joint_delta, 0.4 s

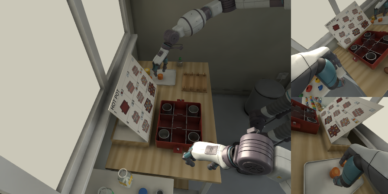R joints 85 44 -87 81 86 -36 -17, 803 -179 63, 2 3 -100, 66 75 4, 33, tips 21 21 153, 21 95 155, 8 54 93. L joints -2 66 23 117 69 -63 2, 549 514 214, 0 0 -100, -97 25 0, 44, tips 21 -26 153, 30 -90 155, 6 -90 154. Torso joints 507. Base. Camera 654 819 928, 18 -64 -74, -98 -18 -9

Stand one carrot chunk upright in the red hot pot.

R490496501492499507494497t500502500i500497500m500501500 L500500500500500500500499t500500500i500500500m500500500 B500500500
